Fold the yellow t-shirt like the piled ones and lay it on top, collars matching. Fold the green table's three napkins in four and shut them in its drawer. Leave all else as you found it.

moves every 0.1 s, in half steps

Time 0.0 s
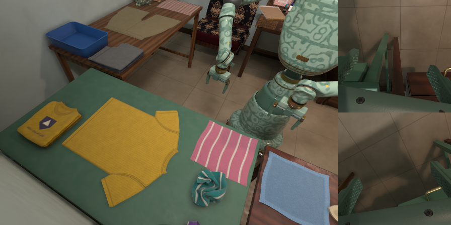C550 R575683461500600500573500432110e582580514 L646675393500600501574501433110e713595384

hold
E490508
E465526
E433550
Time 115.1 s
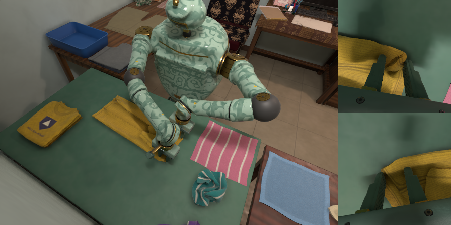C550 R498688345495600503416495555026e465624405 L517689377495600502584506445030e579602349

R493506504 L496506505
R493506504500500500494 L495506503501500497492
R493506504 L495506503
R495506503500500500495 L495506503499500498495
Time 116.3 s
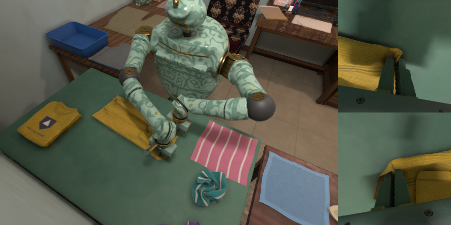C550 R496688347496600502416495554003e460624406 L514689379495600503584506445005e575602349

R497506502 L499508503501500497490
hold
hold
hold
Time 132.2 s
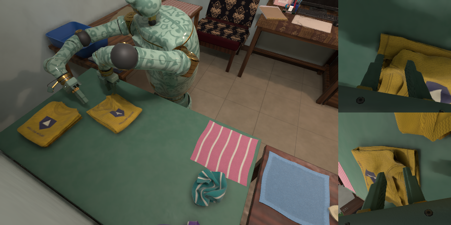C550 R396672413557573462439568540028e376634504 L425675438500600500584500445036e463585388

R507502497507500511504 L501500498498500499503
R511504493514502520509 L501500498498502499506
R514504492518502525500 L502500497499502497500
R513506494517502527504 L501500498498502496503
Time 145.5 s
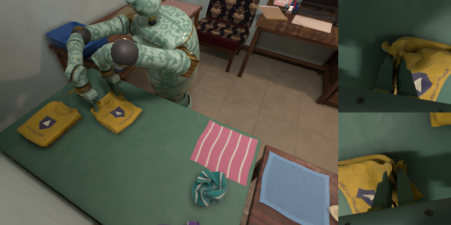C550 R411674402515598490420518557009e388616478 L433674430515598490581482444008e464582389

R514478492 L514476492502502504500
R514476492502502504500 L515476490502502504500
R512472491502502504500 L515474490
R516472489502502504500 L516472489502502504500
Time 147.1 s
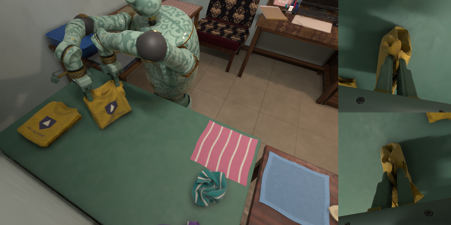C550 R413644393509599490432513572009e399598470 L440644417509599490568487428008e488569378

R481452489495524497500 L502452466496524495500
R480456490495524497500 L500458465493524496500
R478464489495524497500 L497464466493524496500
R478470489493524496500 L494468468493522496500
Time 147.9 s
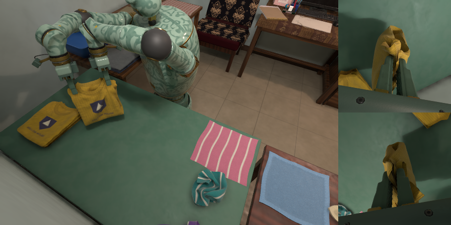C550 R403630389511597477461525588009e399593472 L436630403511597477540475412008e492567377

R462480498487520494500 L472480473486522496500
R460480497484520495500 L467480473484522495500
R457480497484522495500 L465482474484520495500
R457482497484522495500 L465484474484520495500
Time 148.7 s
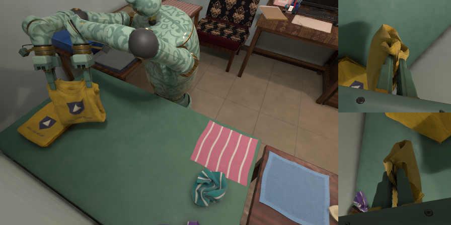C550 R385624388506588453489547587009e389596482 L420625391506588453511453412008e482569382

R456492495482518499500 L458490472482520499500
R454492495482518499500 L456492473482520499500
R451492496481518500500 L451494473481518500500
R450494498481518500500 L450494474481518500500
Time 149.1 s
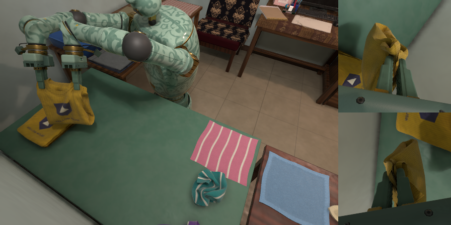C550 R375623387499581442501558581009e385600486 L410623385500582442499442418008e476573384

R451494496481518500500 L449494476481518500500
R451494496483518501500 L449494476482518503500
R449494495483518501500 L447494475482518503500
R451494496482516503500 L447494475482518503500e473538498
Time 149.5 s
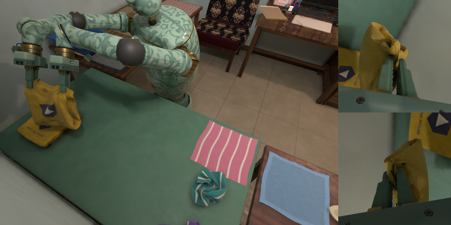C550 R364622386491573433510568573009e382603490 L399622379491574433490432427008e470579385

R452496494482516503500 L449496476482516503500
R452498494485516502500 L450498474484516504500
R458496493486514503500 L452496475485514505500
R460496492485514505500 L455498477485514505500
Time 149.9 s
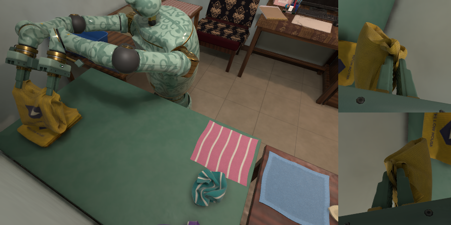C550 R354622384482566427516576564009e380607491 L389622374483566427484425436008e465586385

R460498492485514505500 L457500478485514505500
R460500492486512503500 L457500478486514503500
R463500492489512503500 L458498477488512504500
R466500491488512504500 L459500479488512504500
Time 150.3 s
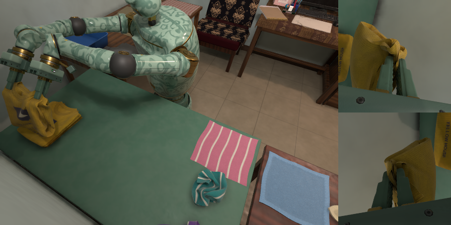C550 R346622382474558423519581555009e380610491 L379622369474558423481419445008e462592385

R469500490488510504500 L461502479490512505500
R470502491489510503500 L463502480490512505500
R471502490491510504500 L465502481490510505500
R473502491491510504500 L468500483490510505500
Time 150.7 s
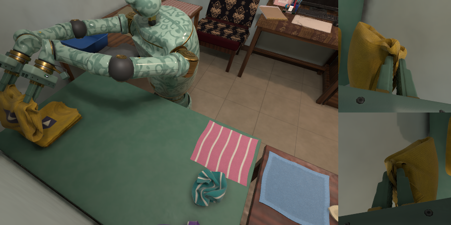C550 R339623380467552421520586548009e380613489 L371623364467552421479415452008e459596386

R472502492491508504500 L470502484492508505500
R475502492492508505500 L470502484492508505500
R477502491492506505500 L472502485492508505500
R479502492493506503500 L475502487493508503500
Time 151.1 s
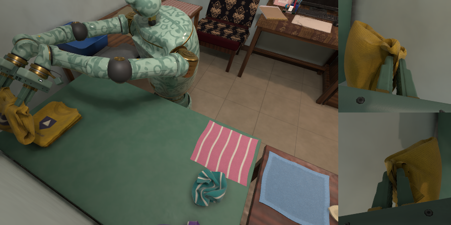C550 R333624378461547420520588542009e382615487 L365624361461547421480412458008e457600388

R480502495493506503500 L478502486493506503500
R484502495495506501500 L481500489493506503500
R490500497 L490498494
R498498499499502502500
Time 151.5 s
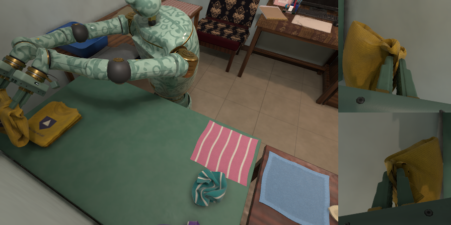C550 R330625377459544420521590539009e383616485 L361625359458544421479410461008e456601389

R502496501
L501498503
hold
hold
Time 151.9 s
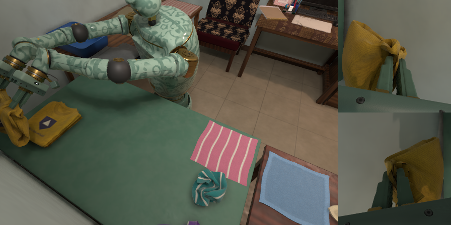C550 R330625377458544421520590539009e383616485 L361625359458544421479410461008e456601389

hold
hold
hold
hold
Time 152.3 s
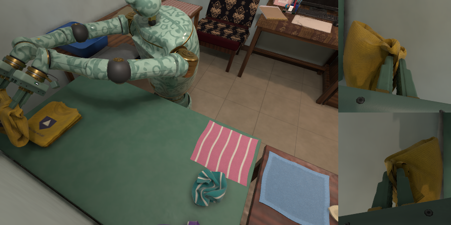C550 R330625377458544421520590539009e383616485 L361625359458544421479410461008e456601389

hold
hold
hold
hold
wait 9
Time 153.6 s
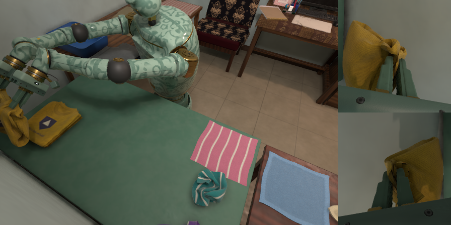C550 R330625377458544421520590539009e383616485 L361625359458544421479410461008e456601389

R505502508 L505502508
R508508514 L509508512
R508512517 L510512518
R510512518 L512514519
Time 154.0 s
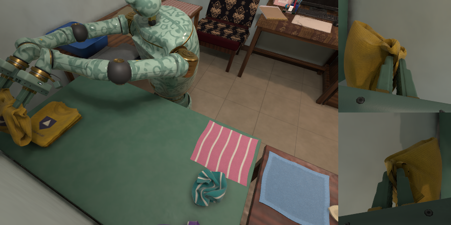C550 R332627379458544421521590539009e381617488 L363627362458544421479410461008e456602388

R514514520501498498500 L512516519501500498500
R513518522 L512518519
R513522522501500498500 L513522522503500499500
R513524522503500499500 L513526522503500499500
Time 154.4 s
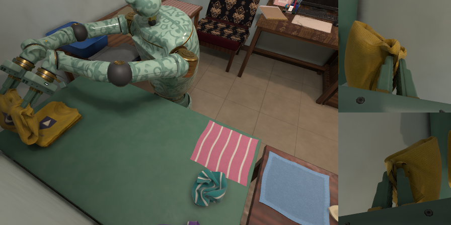C550 R334631384459545421521589540009e378620494 L365632366458546421479411460008e457603387

R511528521504500498500 L513528522504498498500
R512530519505500496500 L513530522505498496500e499504502
R513532522507500497500 L512532523507500497500e500502500
R515530525507500497500 L514530523507500497500
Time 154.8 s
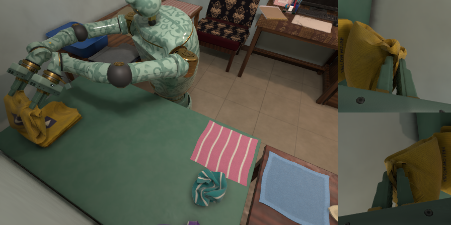C550 R336638388460550423523587544009e376622499 L367638370460549423477413456008e457604386

R516528528508500495500 L517528527509500494500
R516528531511500493500 L516528531511500493500
R518526532514500492500 L517526534513500494500
R519524535514500492500 L520526533514500492500
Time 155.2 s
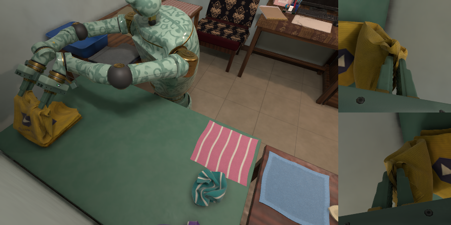C550 R340644395462558428527582551009e375623504 L371644377462558428473418449008e457605386

R520528533517500492500 L520528533515500490500
R516530531517500492500 L516530531517500492500
R516532528518500490500 L516532528519500493500
R516534528521500489500 L516534528520500491500
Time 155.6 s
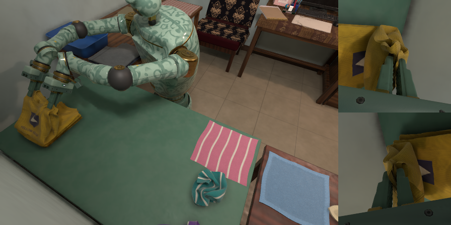C550 R343651401466569435532573561009e374622507 L374651383466568436469427439007e457607385

R514532527521500489500 L515532525521500489500
R513530524520500491500 L513532524519500488500
R513532522520500491500 L513532522518500490500
R512530519518500490500 L511530521520500491500
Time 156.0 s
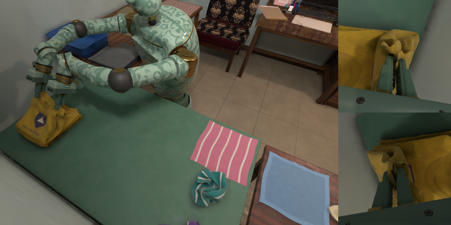C550 R346658406472579446536561570008e374621506 L377658388472579446463439430007e457610385

R510528518518500490500 L510528515520500491500
R510528515517500492500 L510528515517500492500
R508528514517500492500 L508528514517500492500
R506526513517500492500 L506526513517500492500
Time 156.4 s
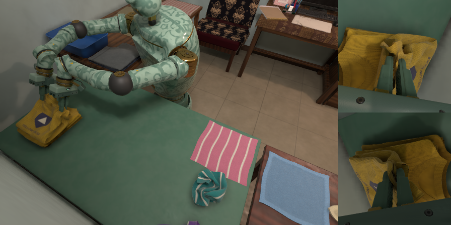C550 R347665409477587456540550577008e374620504 L378664391477587456460451423007e457613384

R505524510517500492500 L507526511516500493500
R506524509516500493500 L507524511514500492500
R506524509515502495500 L505522508514500492500
R505522508513502494500 L505522508513502494500
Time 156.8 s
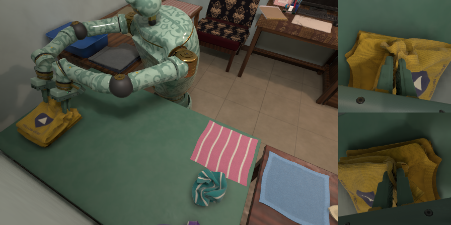C550 R348670411482592466543539582008e376620500 L379670393482592466457462418007e456616385

R503520507511500493500 L504520505512500496500
R503518507510500495500 L504518505510500495500
R503516507510500495500 L503518507510500495500
R504512505509500496500 L502514504508500495500
